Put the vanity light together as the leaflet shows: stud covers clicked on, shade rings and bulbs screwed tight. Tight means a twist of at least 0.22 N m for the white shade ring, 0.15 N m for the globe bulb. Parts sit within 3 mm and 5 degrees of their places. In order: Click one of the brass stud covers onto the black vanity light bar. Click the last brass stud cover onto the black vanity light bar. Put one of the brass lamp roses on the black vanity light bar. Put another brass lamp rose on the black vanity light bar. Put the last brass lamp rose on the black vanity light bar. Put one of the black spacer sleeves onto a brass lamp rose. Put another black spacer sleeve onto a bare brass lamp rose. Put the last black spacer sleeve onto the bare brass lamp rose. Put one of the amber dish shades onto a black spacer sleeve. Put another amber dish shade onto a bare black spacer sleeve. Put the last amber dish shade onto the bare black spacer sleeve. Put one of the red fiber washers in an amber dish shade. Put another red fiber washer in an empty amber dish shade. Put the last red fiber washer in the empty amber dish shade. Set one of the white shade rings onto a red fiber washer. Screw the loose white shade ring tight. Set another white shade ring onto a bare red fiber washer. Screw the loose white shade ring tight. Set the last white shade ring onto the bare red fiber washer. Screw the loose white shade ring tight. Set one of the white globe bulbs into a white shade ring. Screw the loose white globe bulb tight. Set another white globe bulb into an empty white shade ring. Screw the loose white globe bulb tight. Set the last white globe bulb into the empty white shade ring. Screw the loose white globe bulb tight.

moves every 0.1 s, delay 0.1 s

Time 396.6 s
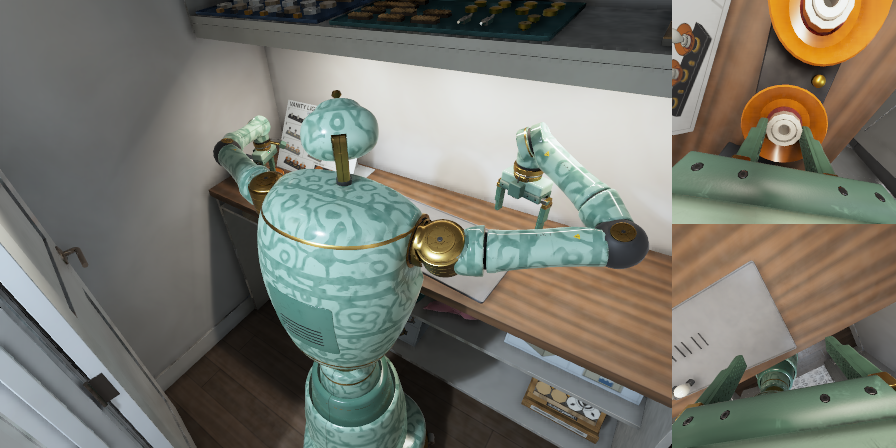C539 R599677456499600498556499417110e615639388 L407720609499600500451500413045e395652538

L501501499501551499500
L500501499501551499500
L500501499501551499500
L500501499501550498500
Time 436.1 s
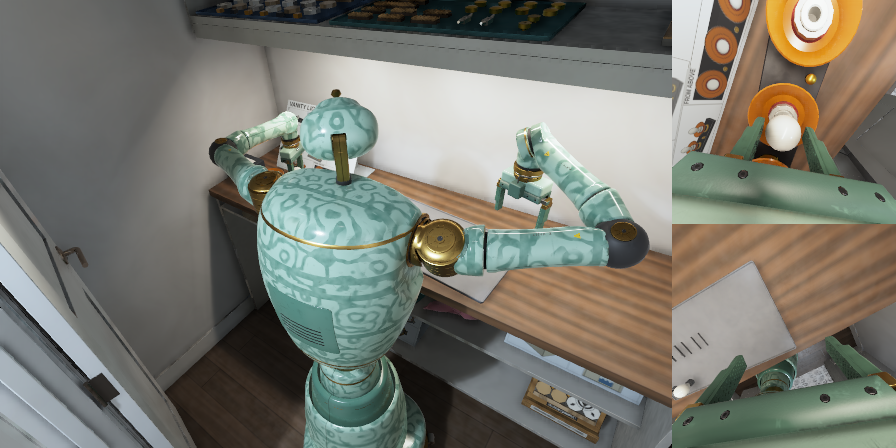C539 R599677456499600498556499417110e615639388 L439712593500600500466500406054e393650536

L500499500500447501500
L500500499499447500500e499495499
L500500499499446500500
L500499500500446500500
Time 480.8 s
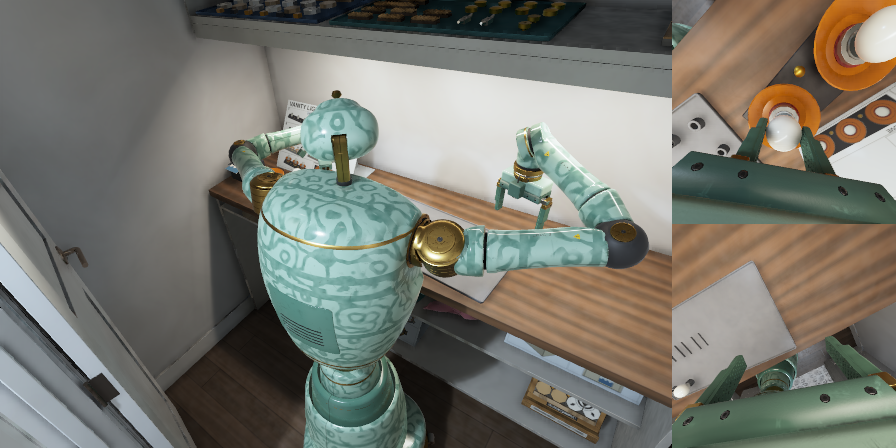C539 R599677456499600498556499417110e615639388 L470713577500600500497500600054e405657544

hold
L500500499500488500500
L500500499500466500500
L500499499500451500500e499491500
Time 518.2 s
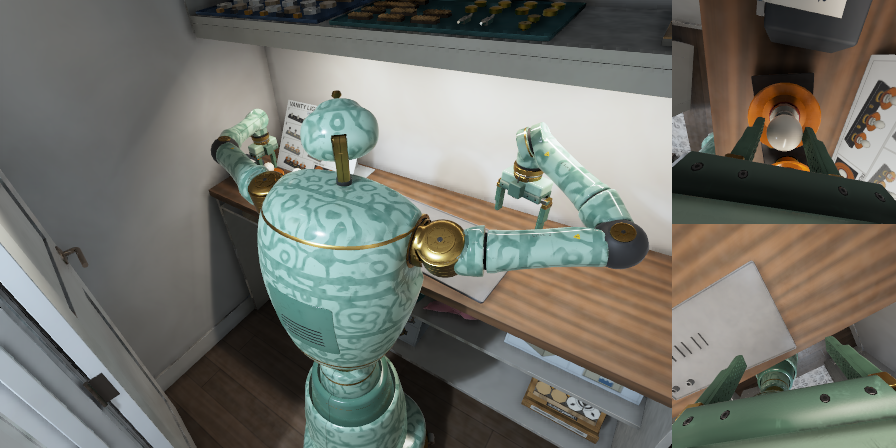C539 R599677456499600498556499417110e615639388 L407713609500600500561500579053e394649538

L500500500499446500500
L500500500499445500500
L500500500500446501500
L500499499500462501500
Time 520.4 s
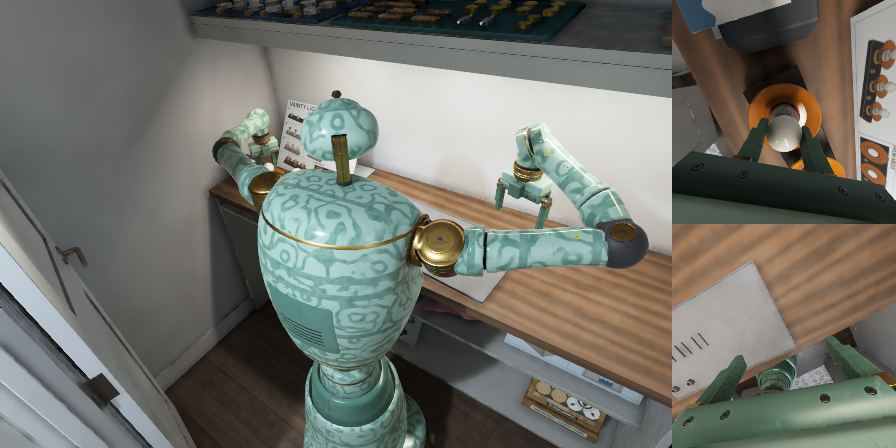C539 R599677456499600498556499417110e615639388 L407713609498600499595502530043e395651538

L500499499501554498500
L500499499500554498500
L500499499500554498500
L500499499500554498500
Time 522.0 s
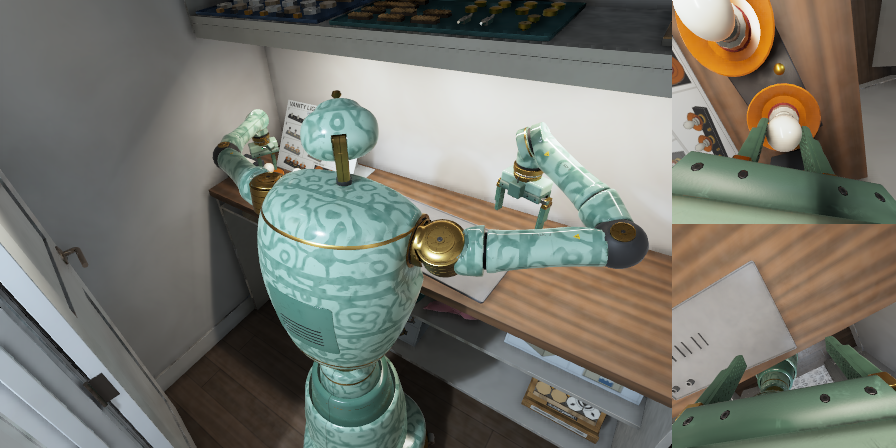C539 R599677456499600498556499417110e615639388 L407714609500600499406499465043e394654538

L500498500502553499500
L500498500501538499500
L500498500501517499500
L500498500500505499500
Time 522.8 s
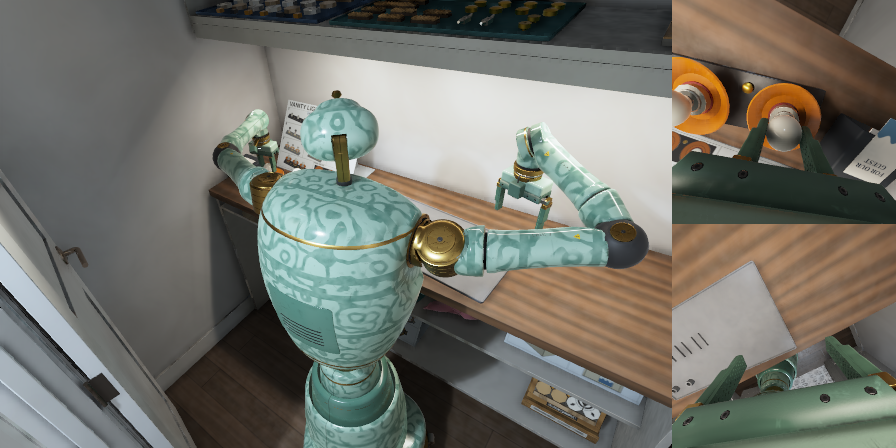C539 R599677456499600498556499417110e615639388 L407714609499600500411500546043e394655537

hold
L500500499500501500500
L500498499
L499493499
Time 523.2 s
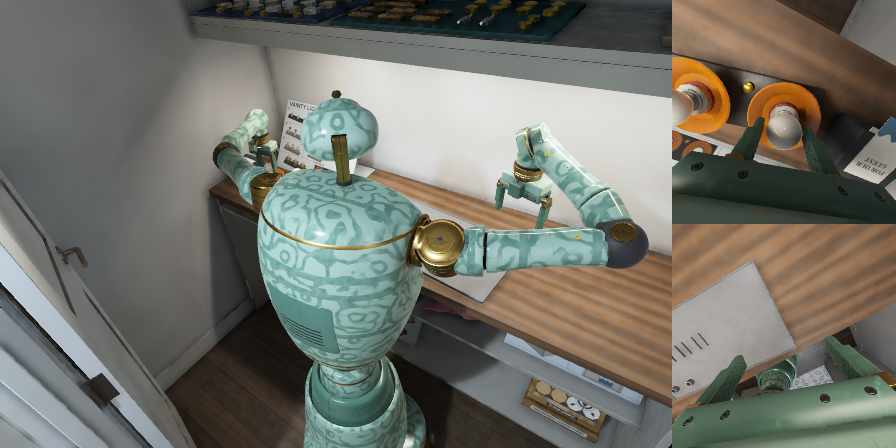C539 R599677456499600498556499417110e615639388 L407713609500600500412500547053e394655537

L499486499
L500476499
L500470496500498500500
L499471486500493500500
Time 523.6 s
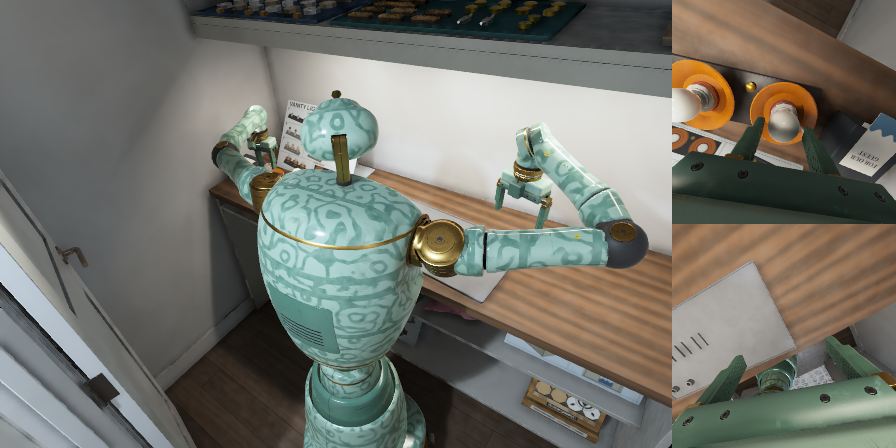C539 R599677456499600498556499417110e615639388 L407708609500600500412500547053e394653537

L498477477499488500540
L496485470499484500540
L497492468499483500540
L497497468499482500521
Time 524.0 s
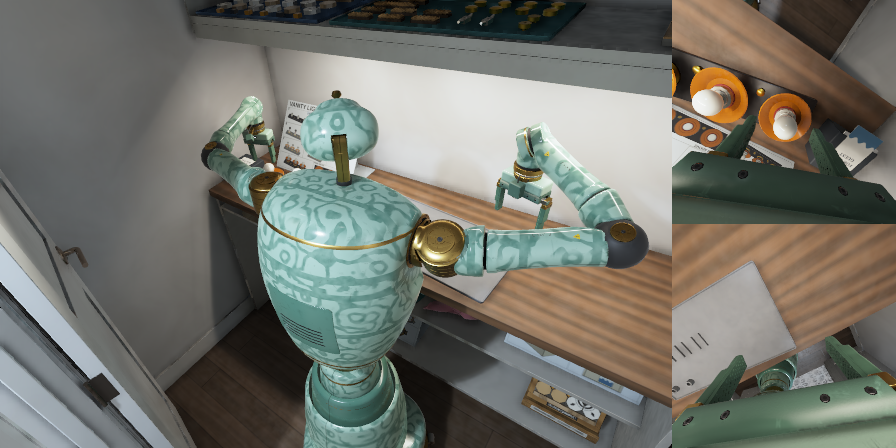C539 R599677456499600498556499417110e615639388 L407697601500600501405500533089e386651531

L498499469499482500500
L498501468498482499500
L497501468498483499500
L497500468499483500500
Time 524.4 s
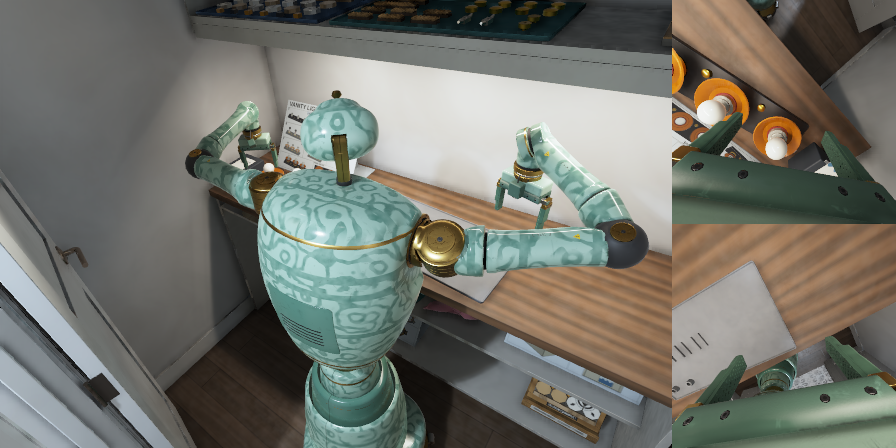C539 R599677456499600498556499417110e615639388 L406696588500600501400500507110e377651521

L497500468499482500500e484502476
L497501467499483500500e486503477
L498501469499485500500e488503478
L499501476499489500500
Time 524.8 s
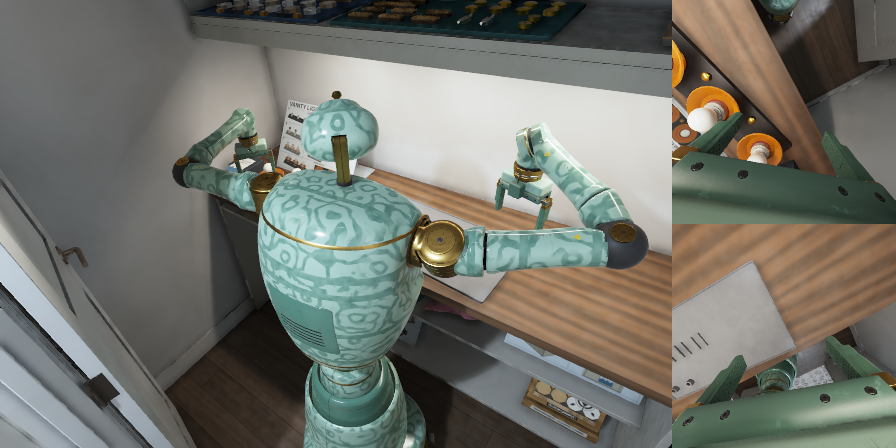C539 R599677456499600498556499417110e615639388 L404696574500600501402500482110e370651510

L499501484499493499500
L499500491499496499500
L499500496
L500500498
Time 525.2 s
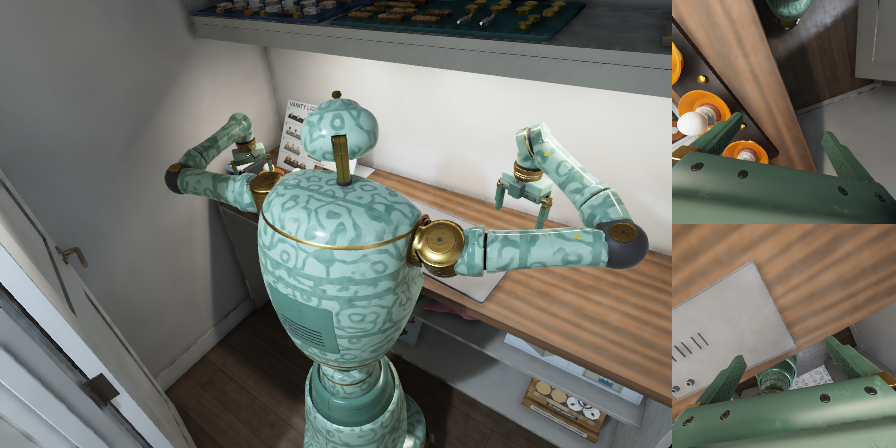C539 R599677456499600498556499417110e615639388 L404696567500600501405500470110e367651504

hold
hold
hold
hold
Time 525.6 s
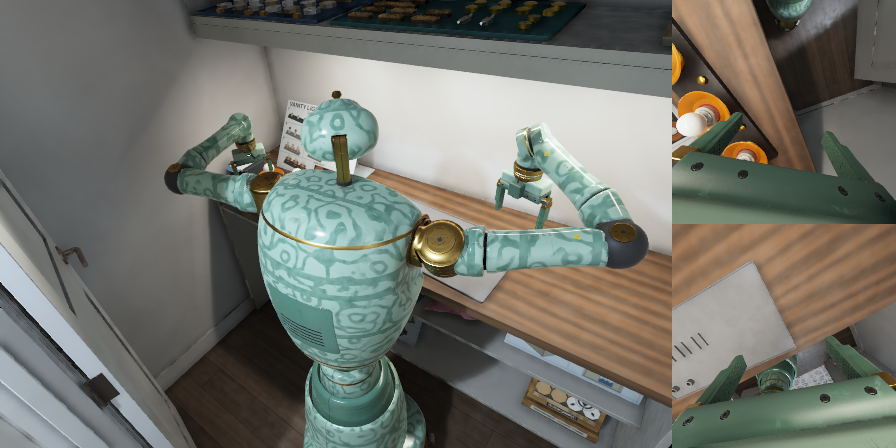C539 R599677456499600498556499417110e615639388 L404697566500600500405500470110e367651504

hold
hold
hold
hold
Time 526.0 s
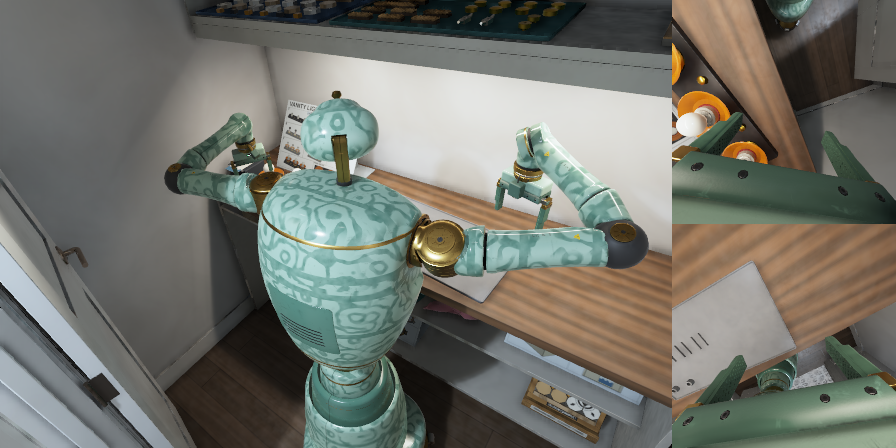C539 R599677456499600498556499417110e615639388 L404697566500600500405500470110e367651504

hold
hold
hold
hold
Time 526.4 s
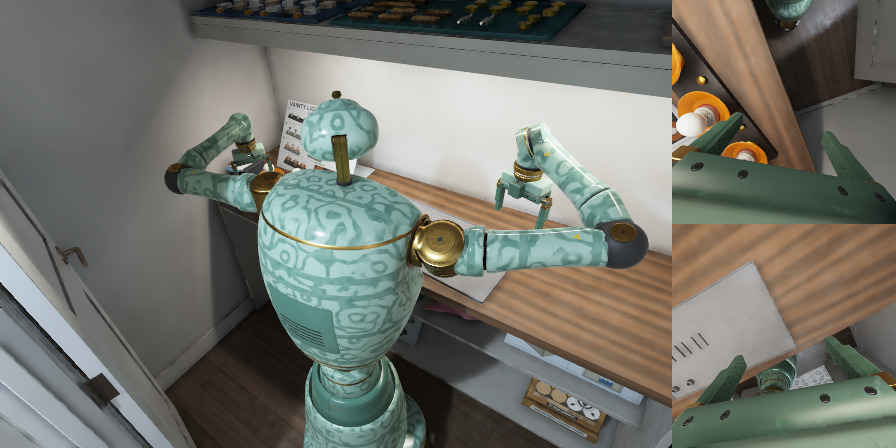C539 R599677456499600498556499417110e615639388 L404697566500600500405500470110e367651504

done
